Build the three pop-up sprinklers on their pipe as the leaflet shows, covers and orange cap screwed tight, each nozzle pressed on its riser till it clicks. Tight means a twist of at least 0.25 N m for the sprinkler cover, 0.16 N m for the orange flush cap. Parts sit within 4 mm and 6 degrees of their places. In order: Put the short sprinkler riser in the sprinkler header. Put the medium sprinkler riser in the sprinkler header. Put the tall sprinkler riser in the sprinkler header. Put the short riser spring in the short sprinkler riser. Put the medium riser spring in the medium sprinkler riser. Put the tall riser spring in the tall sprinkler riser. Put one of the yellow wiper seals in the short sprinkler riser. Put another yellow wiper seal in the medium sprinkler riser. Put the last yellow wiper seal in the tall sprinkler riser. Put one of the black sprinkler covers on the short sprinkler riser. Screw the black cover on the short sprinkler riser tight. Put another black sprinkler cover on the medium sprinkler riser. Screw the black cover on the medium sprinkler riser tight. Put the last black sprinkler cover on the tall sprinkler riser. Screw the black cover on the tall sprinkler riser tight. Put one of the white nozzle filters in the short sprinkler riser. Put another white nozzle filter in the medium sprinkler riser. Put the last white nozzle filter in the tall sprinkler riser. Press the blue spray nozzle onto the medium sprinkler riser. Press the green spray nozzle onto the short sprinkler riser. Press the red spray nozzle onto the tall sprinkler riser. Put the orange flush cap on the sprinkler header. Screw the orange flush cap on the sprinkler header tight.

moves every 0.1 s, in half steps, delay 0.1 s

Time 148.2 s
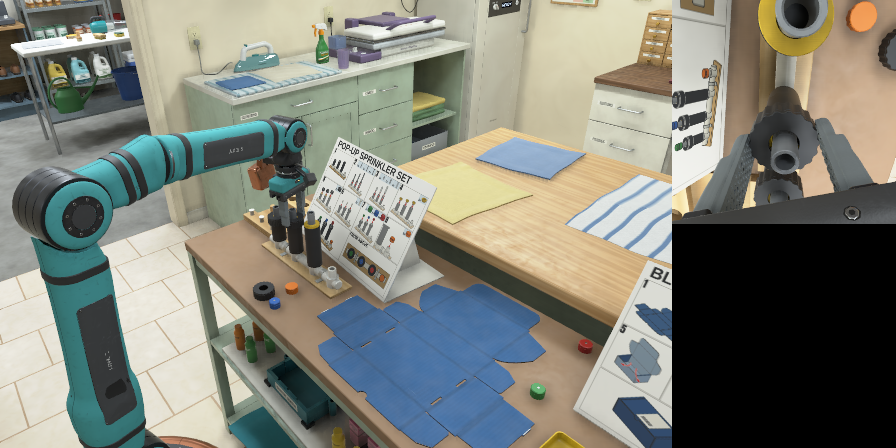C530 R468664551500600500441500419051

R498498498500630500500
R498498498500630500500
R498498498500628500500
R498498498500628500500
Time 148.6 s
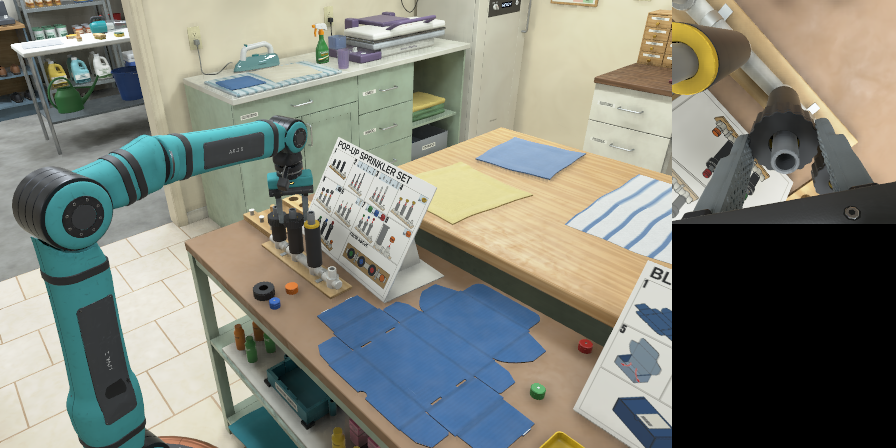C530 R468664551500600500400500496051

R498498498500630500500
R498498498500630500500
R500498498500630500500
R500498498500630500500
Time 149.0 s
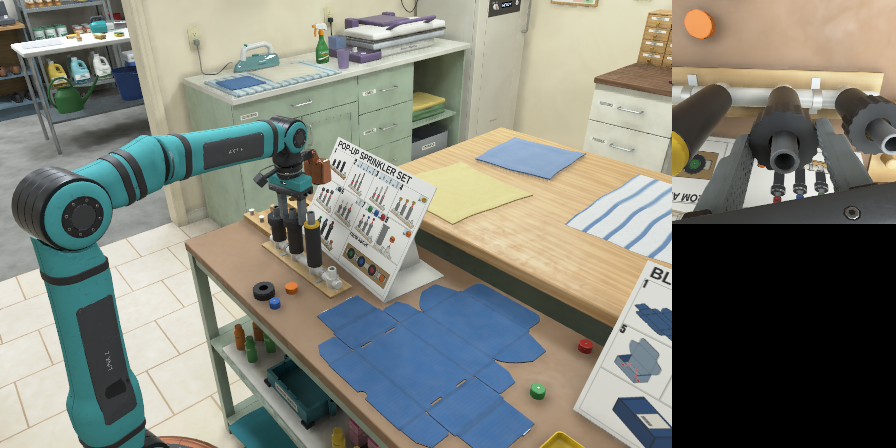C530 R468664551500600500428500569051

R500498498500630500500
R500498498500630500500
R500498498500630500500
R500498498500630500500
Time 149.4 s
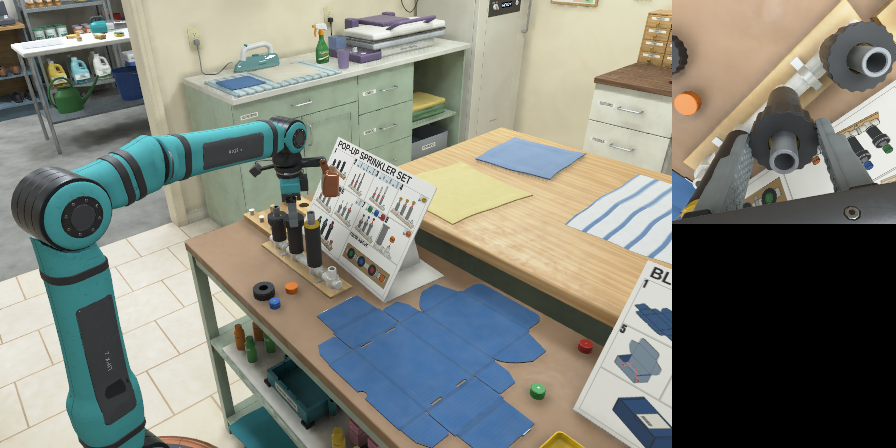C530 R468664551500600500500500600051

R500498498500630500500
R500498498500630500500
R500498498500630500500
R500498498500630502500
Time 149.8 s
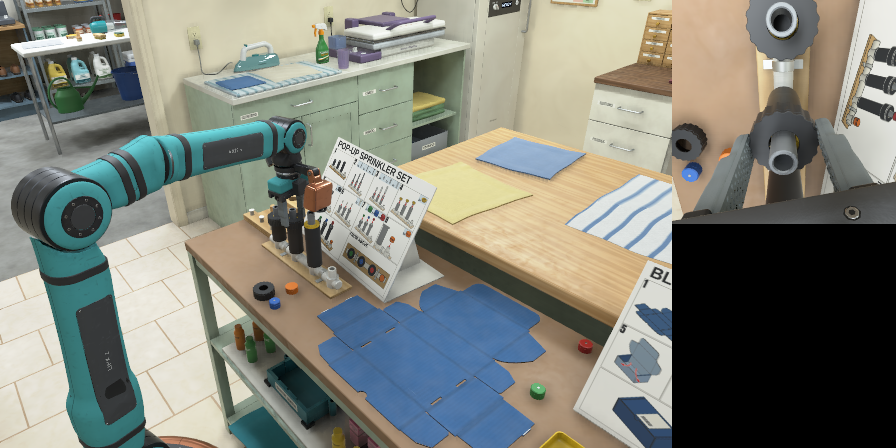C530 R468665551500600500572499569051

R500498498500618502500
R498498498500580500500
R498498498500538500500
hold
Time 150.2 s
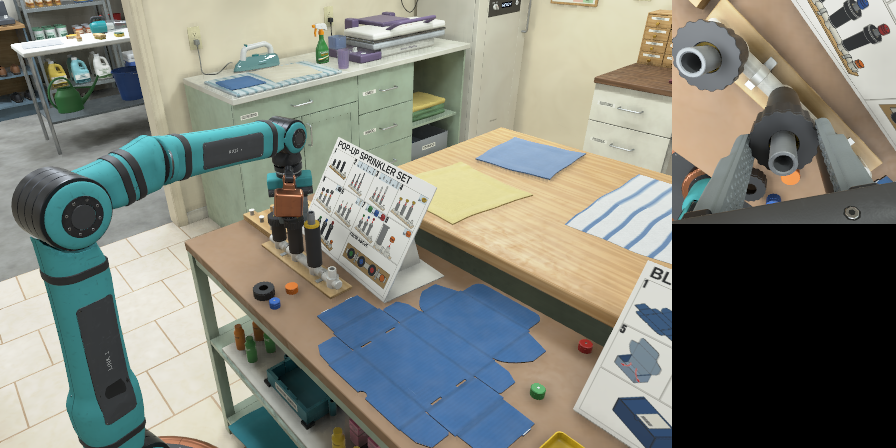C530 R468665551501600500600499505051

hold
R500498498500500502511
hold
hold
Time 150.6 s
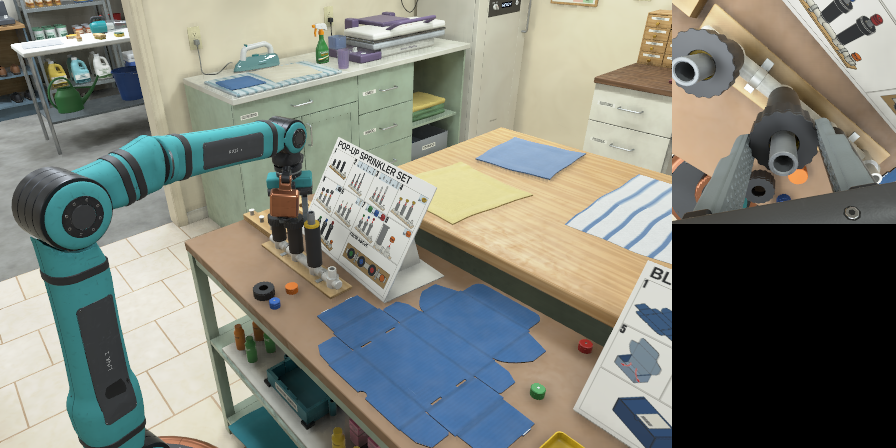C530 R468665551500600500600500501055

hold
hold
R498496498500472500500
R498496498500428500500
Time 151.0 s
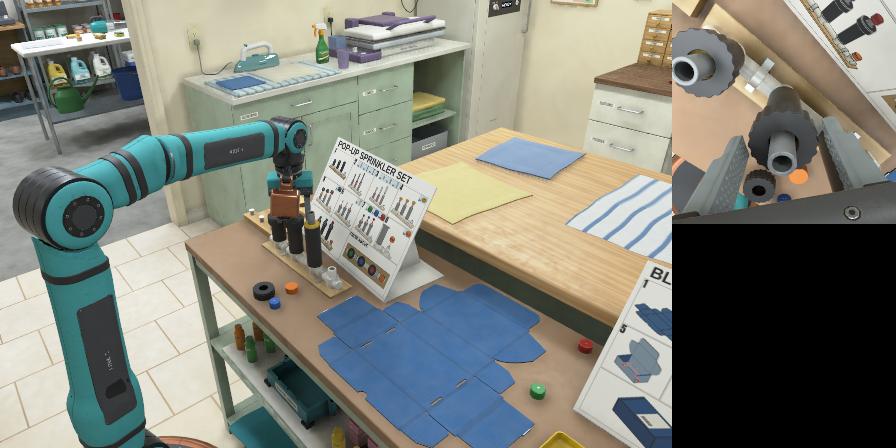C530 R468665551500600500600500501062

R498498498500390498500
R498498498500374498500
R498498498500370500500
R498498498500370500500
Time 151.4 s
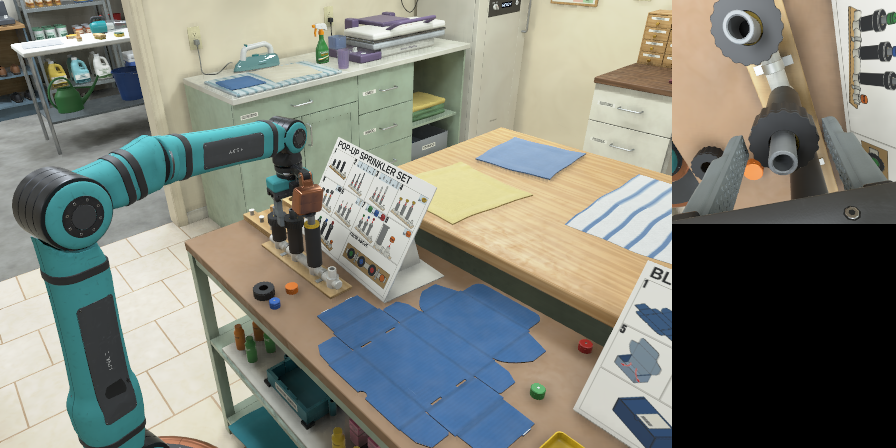C530 R468665551500600500579500561062

R500498498502370500500
R500498498502370500500
R498496498502370500500
R498498500500370500500
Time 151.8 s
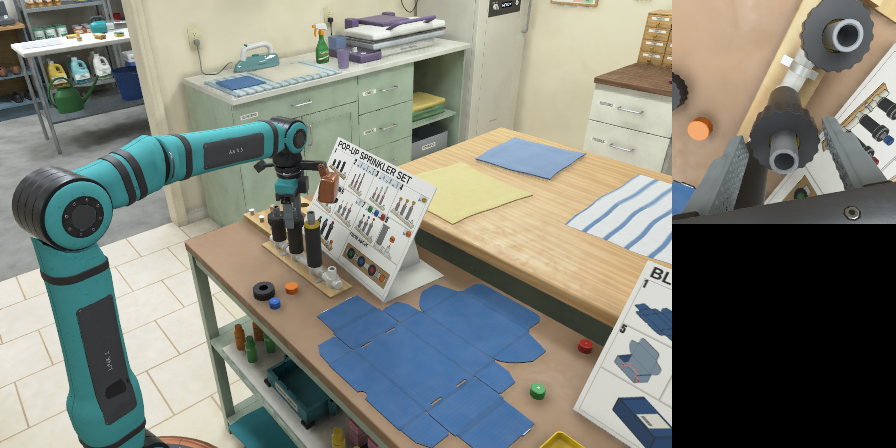C530 R468665551500600500511500599062

R498498500500372500500
R500498498500372500500
R500498498502370500500
R498496498502370500500
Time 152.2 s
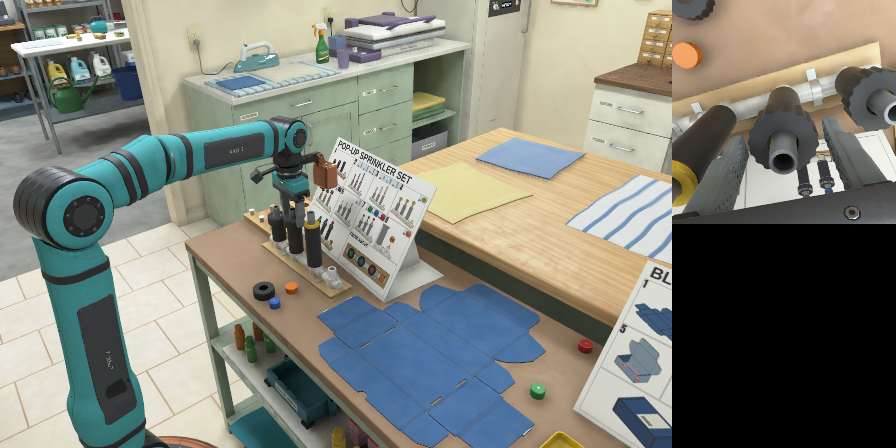C530 R468665551500600499436500577062

R498498498502370500500
R498498498500372500500
R500498498500370500500
R500498498500370500500
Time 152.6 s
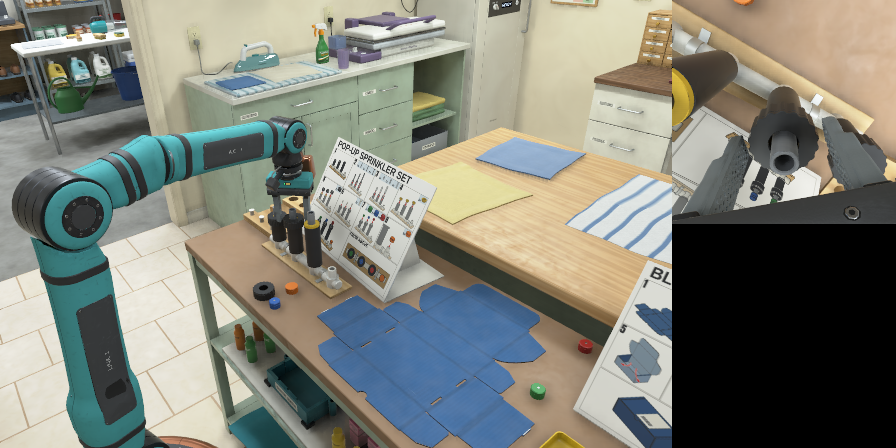C530 R468665551500600500400500507062

R500498498500370500500
R498498498500370500500
R498498500500370500500
R498498500500370500500
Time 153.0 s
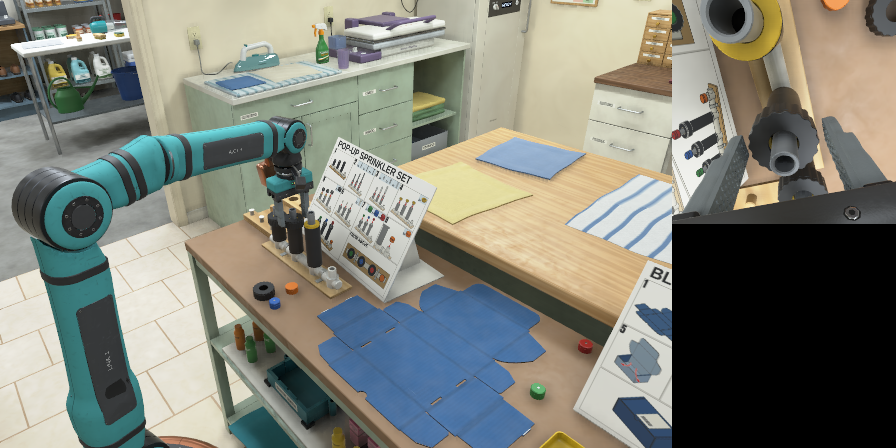C530 R468665551500600500426500433062

R500498498500372500500
R500498498500372500500
R500496498500398500500
R498498498500442500500
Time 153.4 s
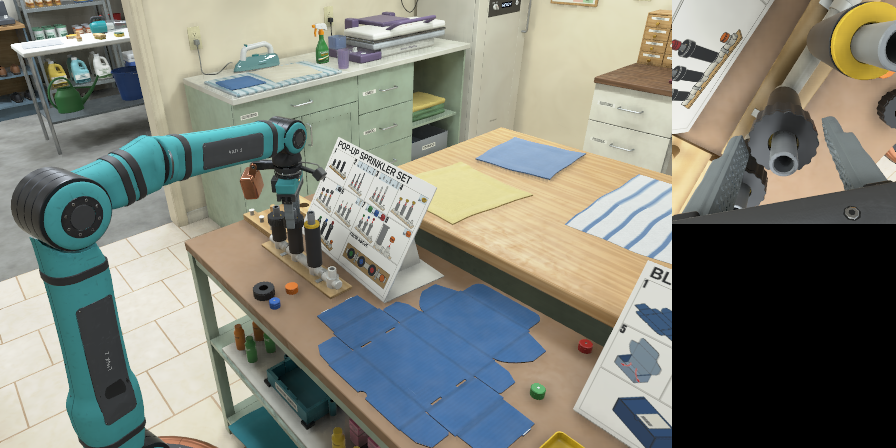C530 R468665551500600500496501400062

R498498498
hold
hold
R500498500500500500478
hold
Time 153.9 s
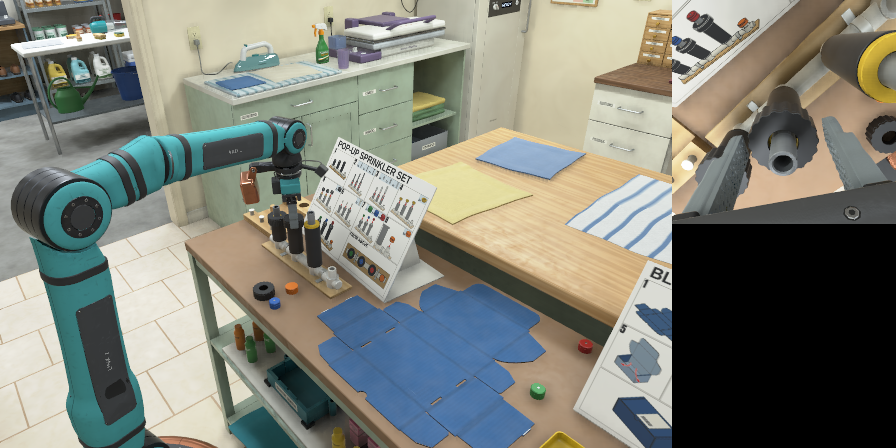C530 R468665551500600500512500401062

hold
hold
R500498498500510500500
R500498498500548500500
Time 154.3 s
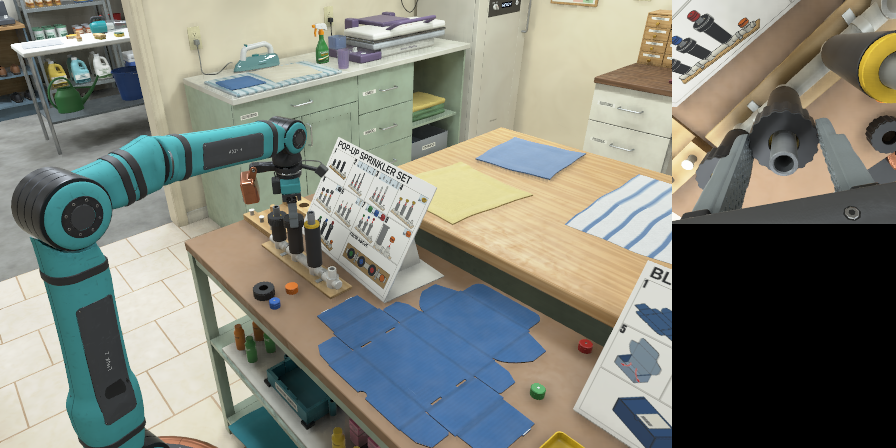C530 R468665551500600500512500401052

R500498498500588500500
R500498498500614500500
R500498498500622500500
R500498498500624500500
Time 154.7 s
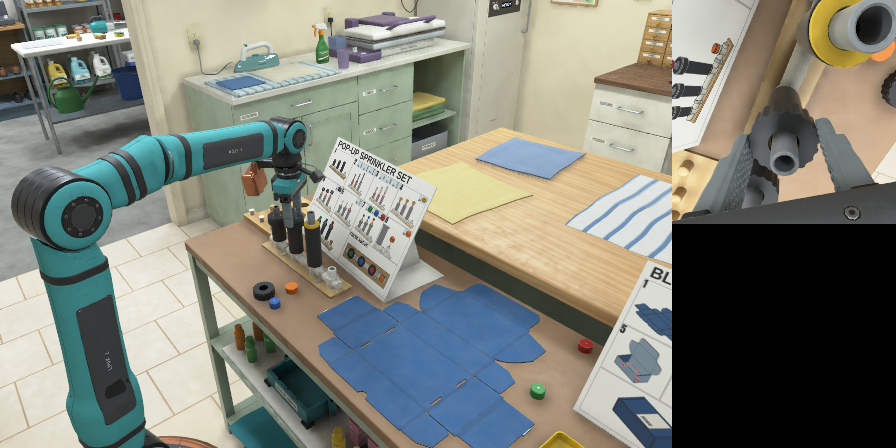C530 R468665551500600500461500408052

R500498498500624500500
R498498498500624500500
R498498498500624502500
R498498498500624502500
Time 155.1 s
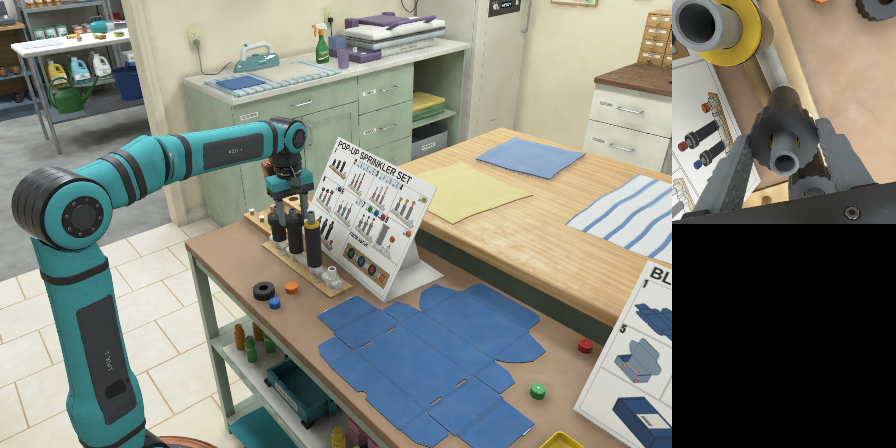C530 R468665551500600500408500461052

R500498498500624500500
R500498498500624500500
R498498498500624500500
R498498498500624500500
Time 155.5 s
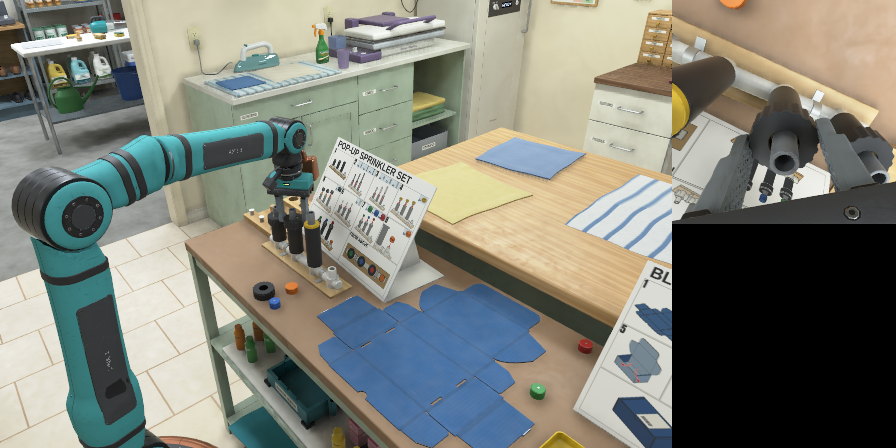C530 R468665551500600500407500536052

R498498498500624502500
R498498498500624502500
R498498498500624500500
R498498498502624500500
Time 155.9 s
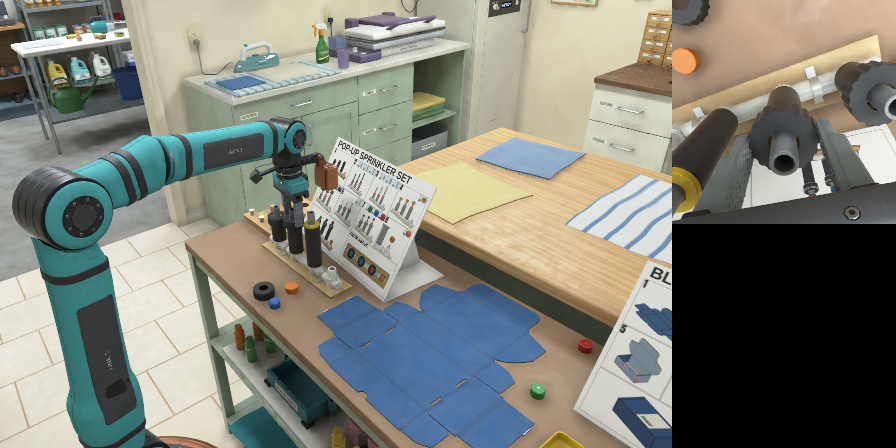C530 R468665551500600500458500591052

R498498498502624500500
R498498498502624500500
R498498498502624502500
R498498498502624500500
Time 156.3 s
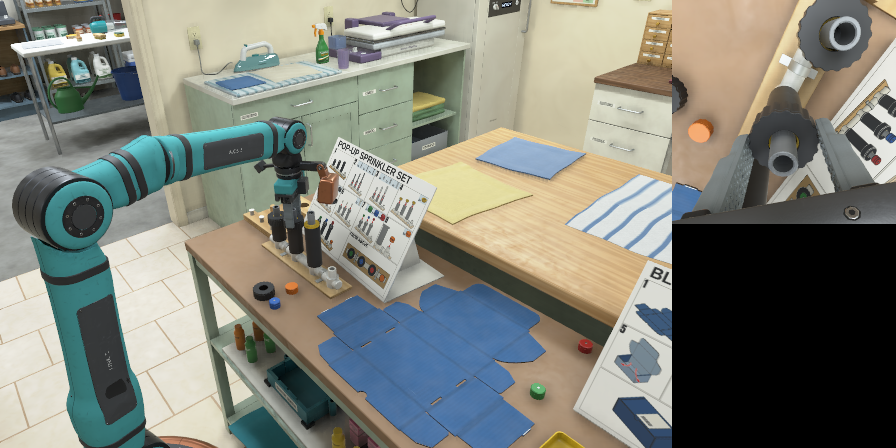C530 R468665551500600500533500594052

R498498498502618500500
R498498498502594500500
R498498498502570500500
R498498498502554500500
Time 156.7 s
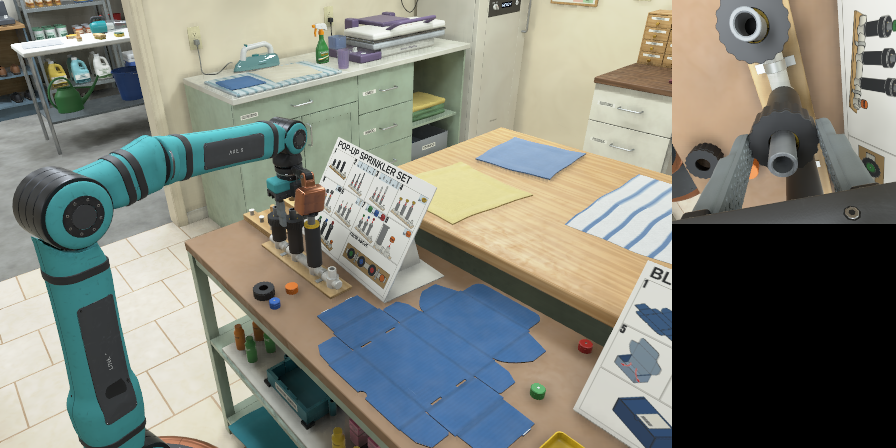C530 R468665551500600500585500553052

R498498498500546500500
R498498498500530500500
hold
hold
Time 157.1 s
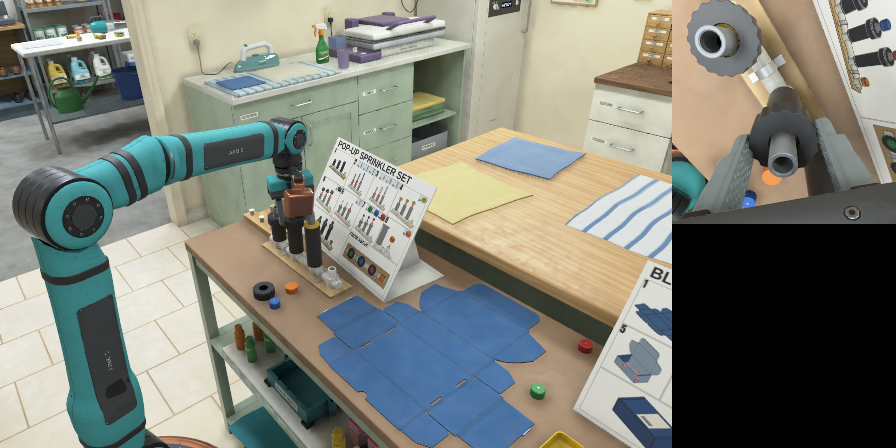C530 R468665551500600500595500531052

hold
R498498498500510500500
R498498498500516500500
R498498498500516500500
hold
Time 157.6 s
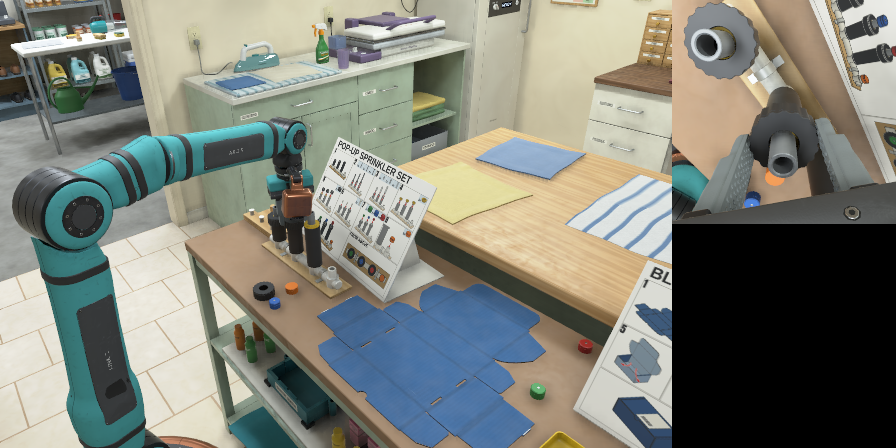C530 R468665551500600500596500527052

hold
hold
R498498498500502500518
hold
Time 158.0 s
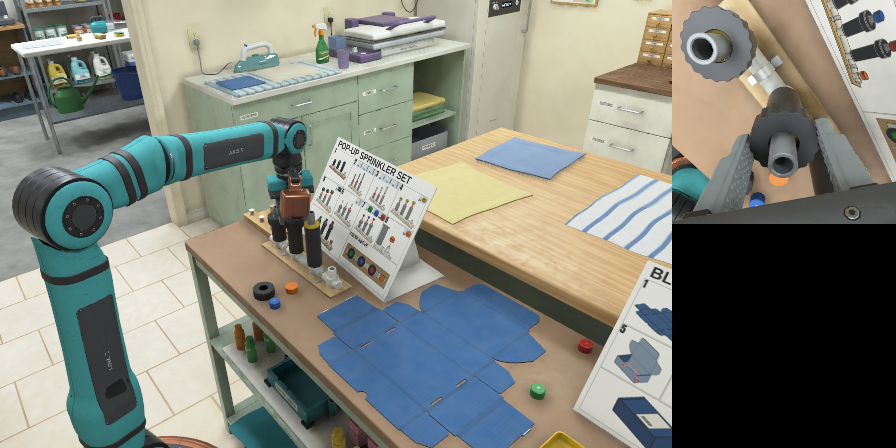C530 R468665551500600500597500524052

hold
hold
R500488498
R500474498
R500452498
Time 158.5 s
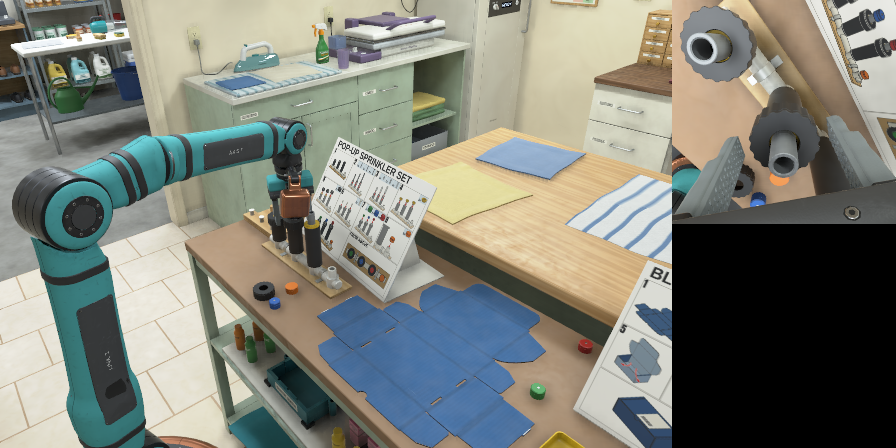C530 R468665551500600500597500524070

R498432498500498500500
R488430481500486500500
R472444448500466500500
R455474418500444500500
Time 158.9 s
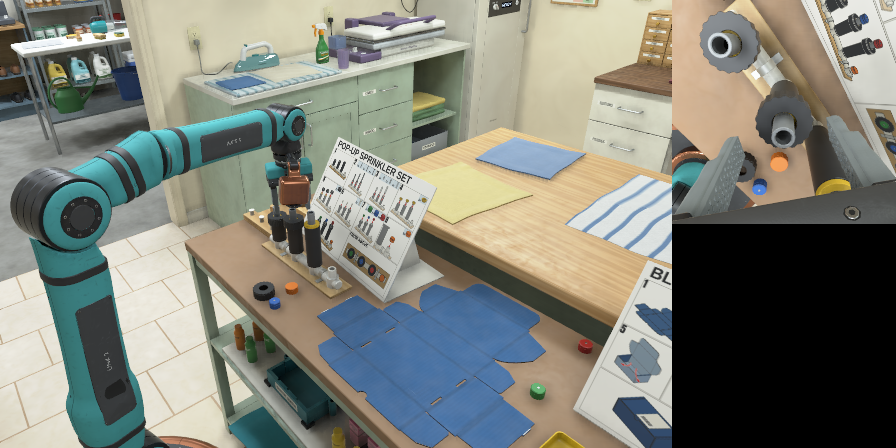C530 R468655550500600500597500526070

R443506398500426500500
R443538396500416500500
R445558400500408500500
R450572408500406500500
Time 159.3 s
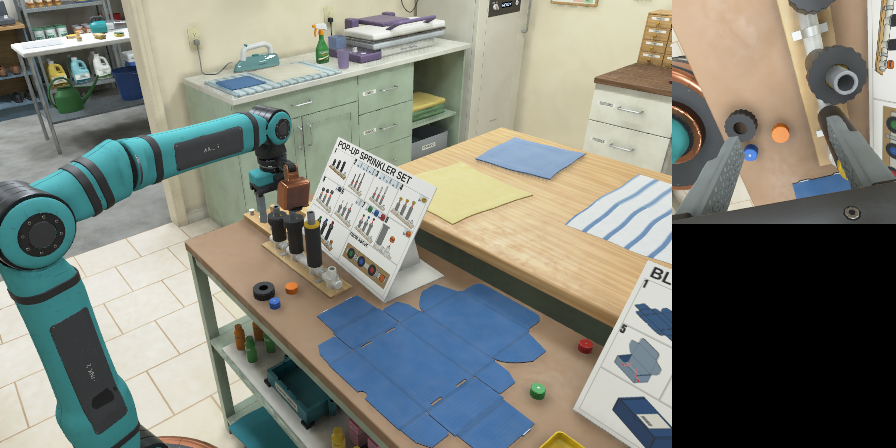C530 R459655535500600500578500562070

R455584418500406498500
R462592431500416498500
R471596446500428500500
R481586465500446500500
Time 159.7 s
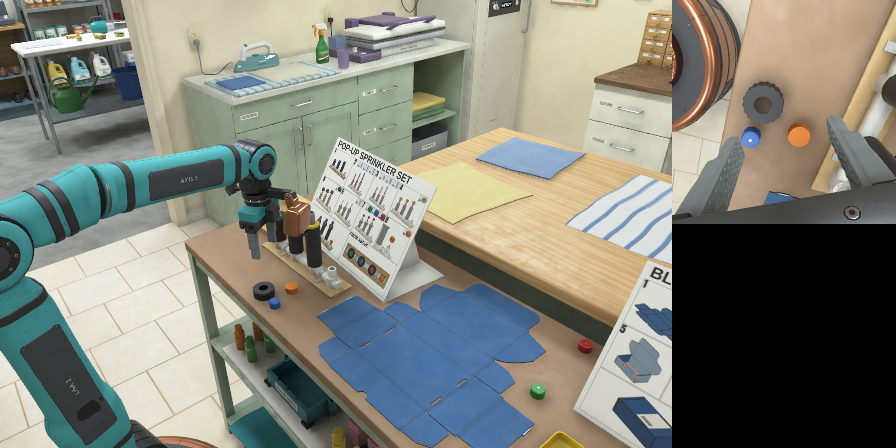C530 R451669520500600500532500595070

R488570481500464500500
R493544491500480500500
R498520496
hold
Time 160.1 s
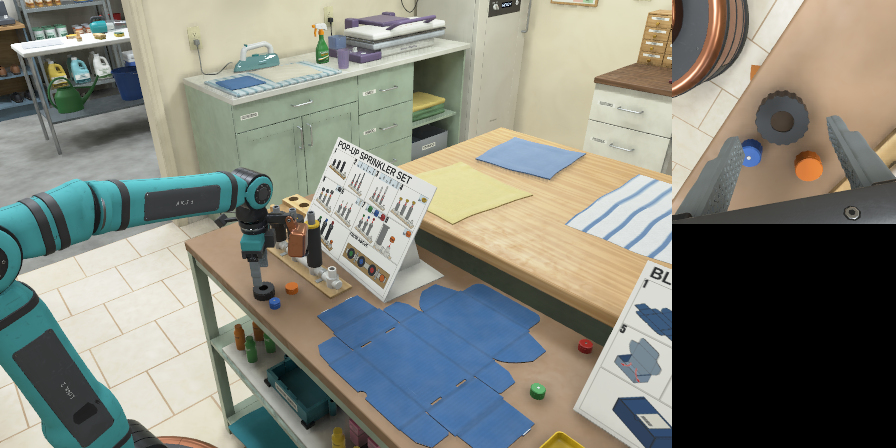C530 R448683515500600500506500600070

hold
hold
R500514498
R502528496
R502540496
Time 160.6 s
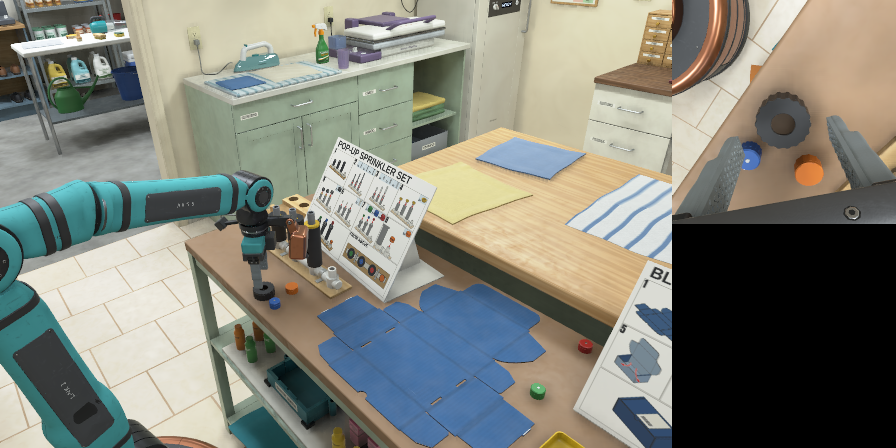C530 R449684515500600500505500600070

R500536496
R500532498
R500526498
R500516498
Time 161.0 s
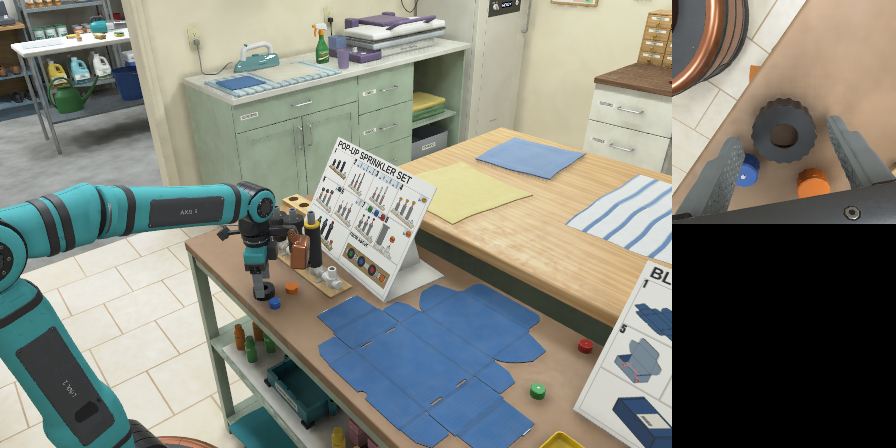C530 R449691515500600500505500600070

hold
hold
R498498500
hold
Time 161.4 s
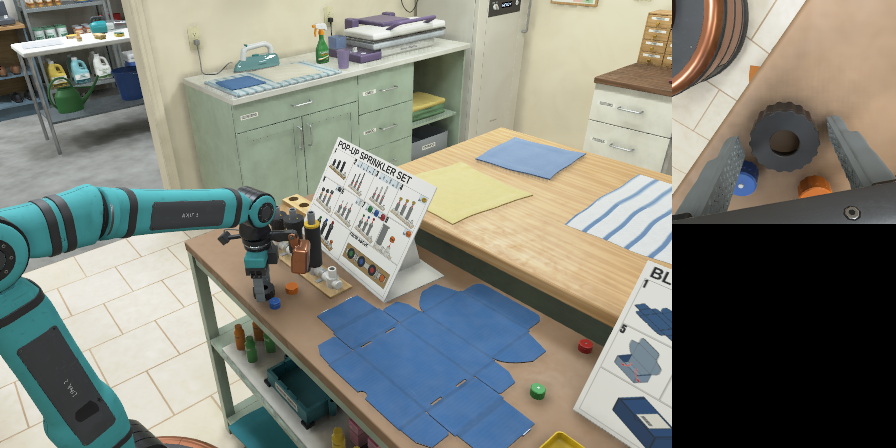C530 R449693514500600500505500600070

hold
hold
R500498498500500498471
hold
hold
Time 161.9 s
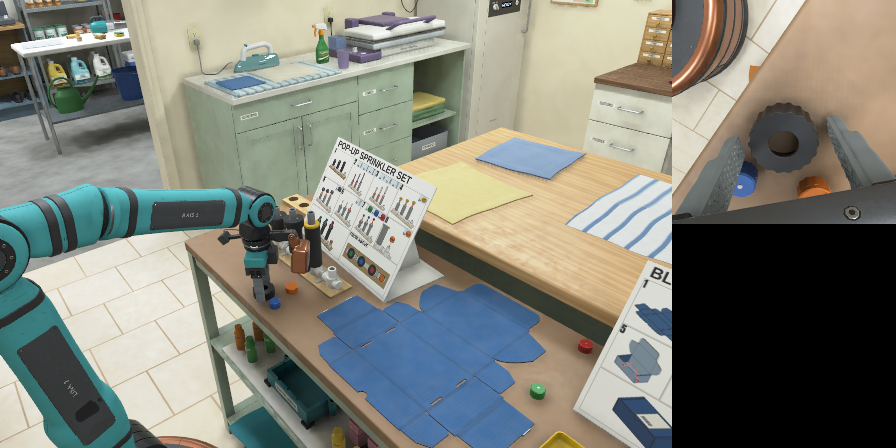C530 R449693515500600500505500600068

hold
R498488498500498500500
R498468498500492500500
R498442498500476500500
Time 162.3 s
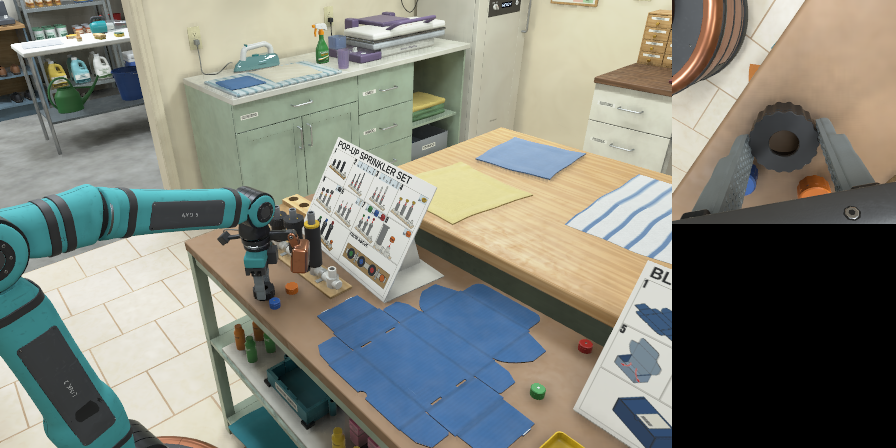C530 R449693515500600500505500600053

R498420498500452500500
R498408496500430500500
R498404496500414500500
R498406496500406502500
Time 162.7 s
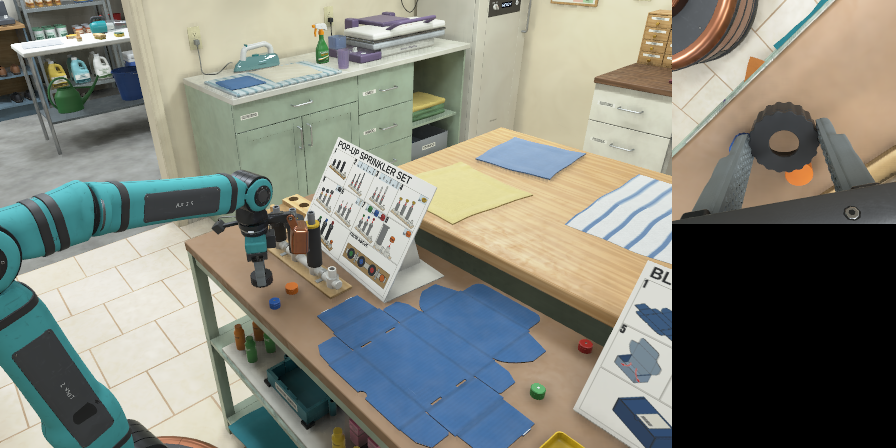C530 R449683514500600500486500599053

R498412496500404502500
R498416496500402500500
R500420496500402500500
R500422498500402500500
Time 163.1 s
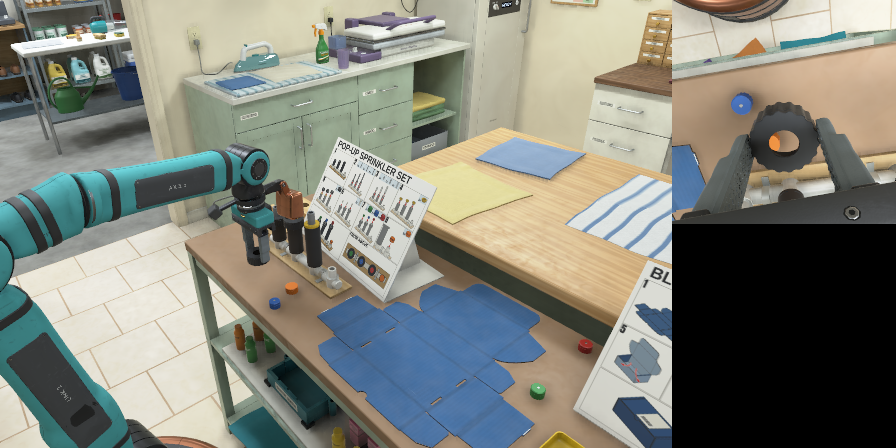C530 R449665514500600500429500570053

R504426500500402500500
R508430501500402500500
R514430503500402500500
R523434508500402500500
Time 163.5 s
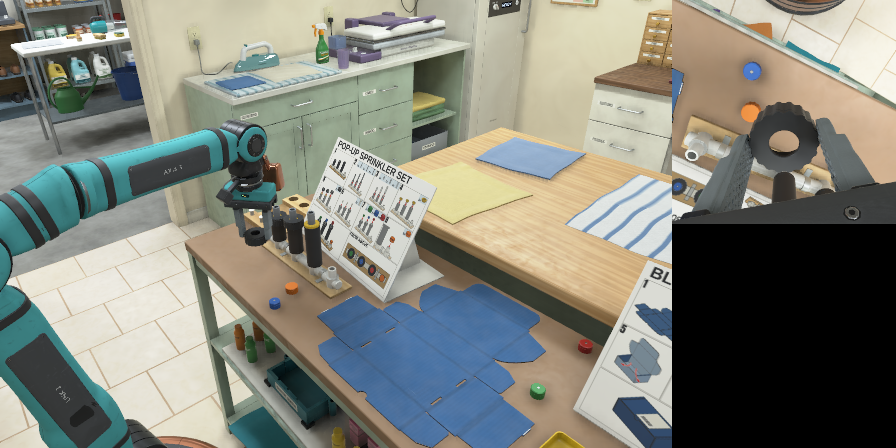C530 R449652514501600500401500517053

R531440515500402500500
R542450523498400500500
R551460530498400500500
R557470533498402500500
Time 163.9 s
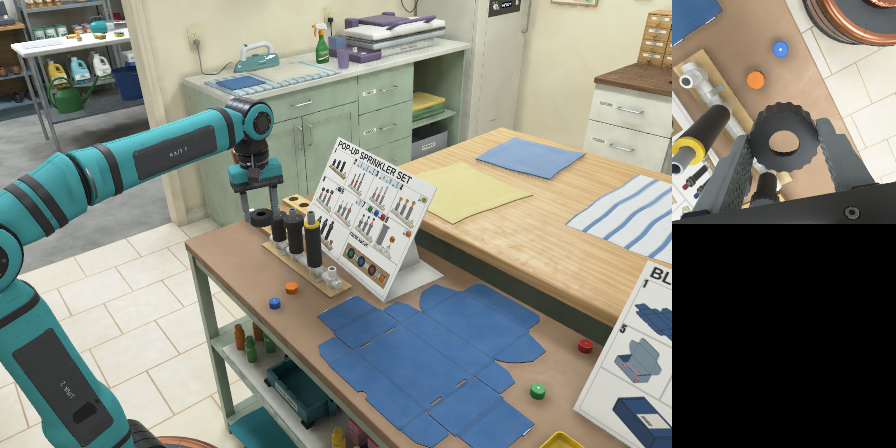C530 R454641517500600501410501457053

R561480537500402500500
R566488541500402500500
R570496546500402500500
R572506548500406500500
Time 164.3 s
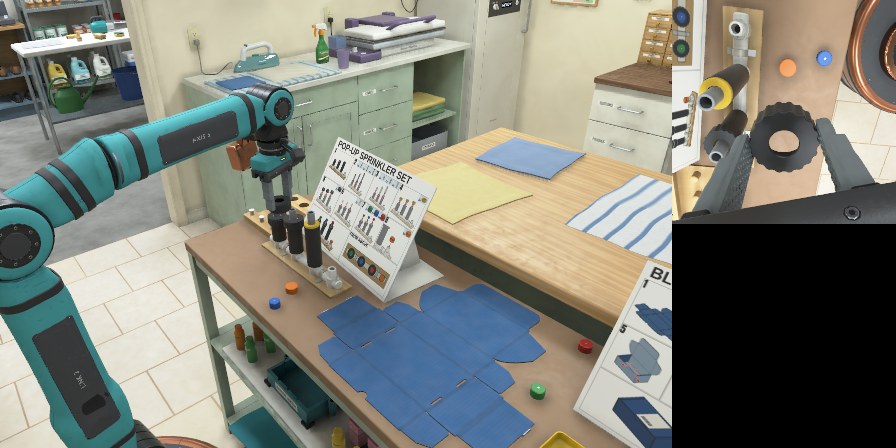C530 R464637522500600500445500417053

R574518550500412498500
R562528541500430498500
R540532527500452498500
R517528513500474500500
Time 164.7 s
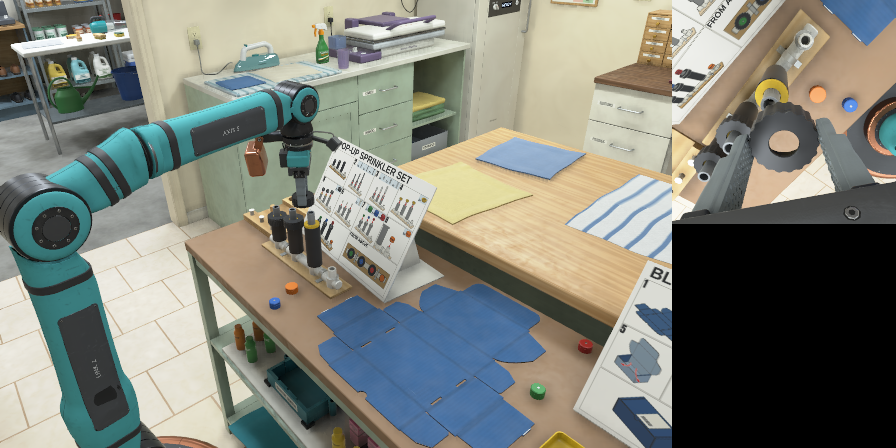C530 R478640532500600500504500400053

R504514502
hold
hold
hold
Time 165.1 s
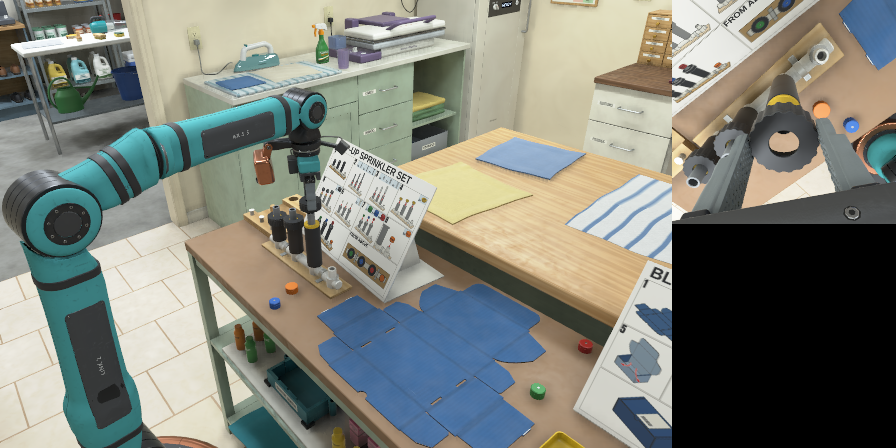C530 R481644534500600500515500401053

R498508500
R498516500
R498522500
R498520498
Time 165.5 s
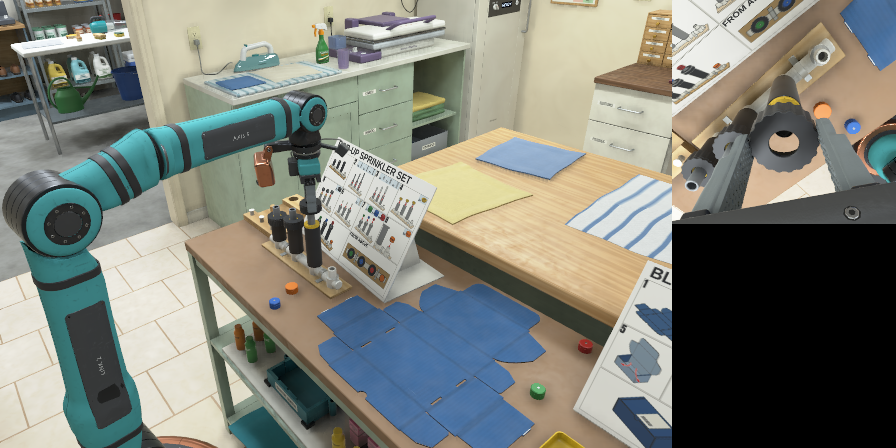C530 R481646534500600500515500401053

R498522498
R498528498
R498536498
R498540498
